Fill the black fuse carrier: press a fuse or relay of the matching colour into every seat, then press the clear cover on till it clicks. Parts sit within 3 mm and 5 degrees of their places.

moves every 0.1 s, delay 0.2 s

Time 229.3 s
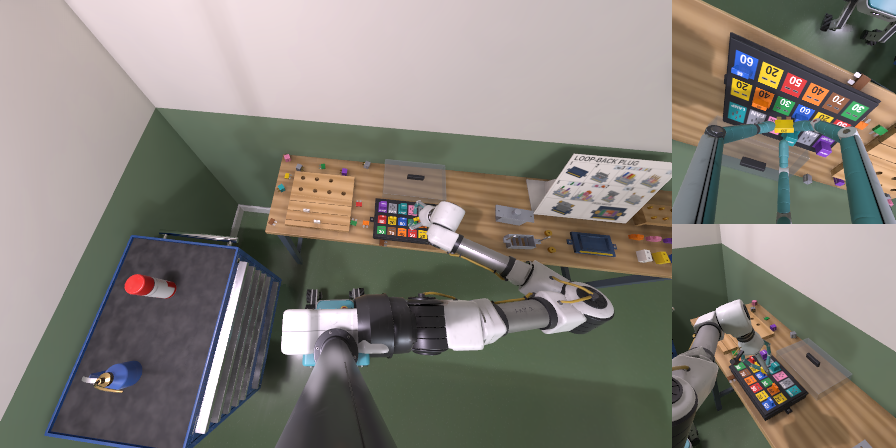C569 R588745350500592540405487529028t500478699i519511699m485508698e644651255

R519502480506519506500e482426509
R518510482505517506500e492469498
R515518485504513504500e502503492
R509522491503508503500e507521492
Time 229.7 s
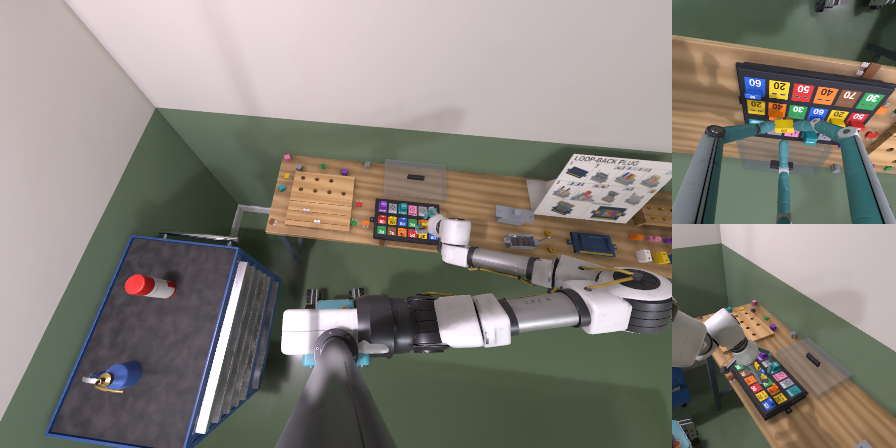C569 R595745344504589546414480547028t500478699i519511699m485508698e641626258

R504520496
R501513499
R499506499
hold
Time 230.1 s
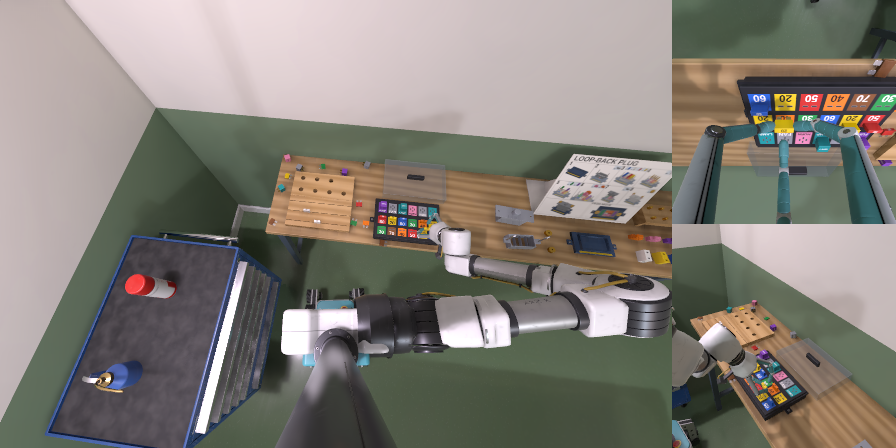C569 R598752342505588548419476554028t500478699i519511699m485508698e641629256

hold
R499501500496500500500
R498503500493500501500
R498504501490500502500
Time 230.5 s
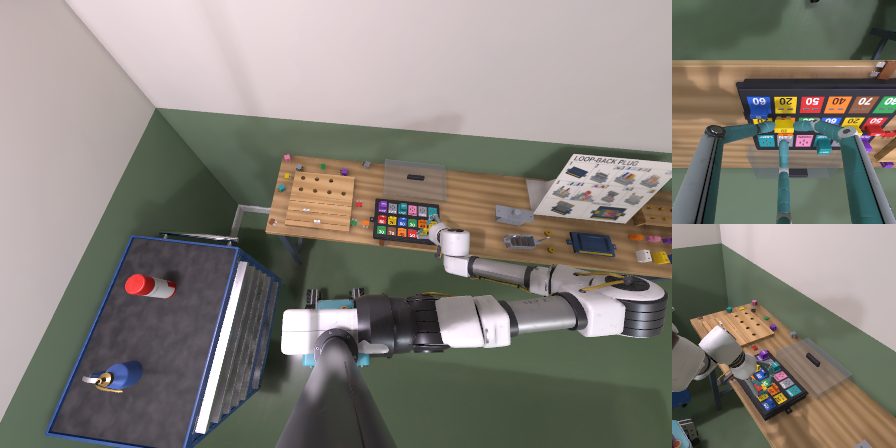C569 R598753342506588548419476554028t500478699i519511699m485508698e642631256

R497505501490500502500
R497505501492499502500
R497505500
R498504500
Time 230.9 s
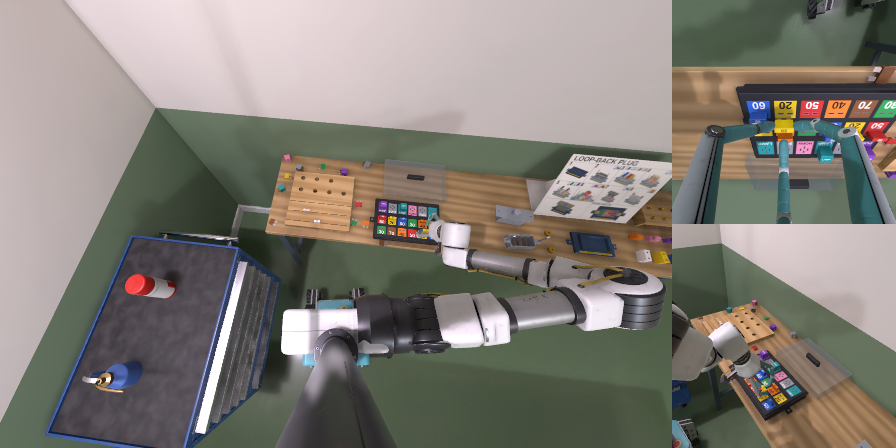C569 R598755341504593538420480556028t500478699i519511699m485508698e641630261

R498503500500500500500
R499502501
R499502501
R499502501
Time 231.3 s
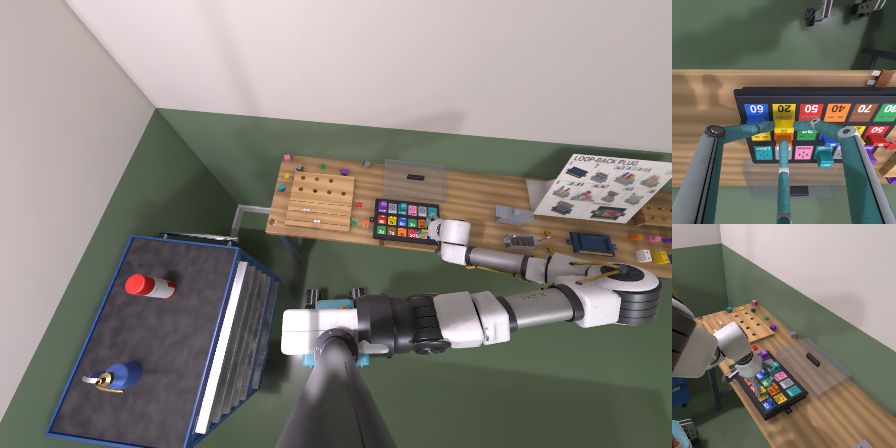C569 R597757342503593536419481556028t500478699i519511699m485508698e641632262

R499502500
R498502500
R498502499
R498502499
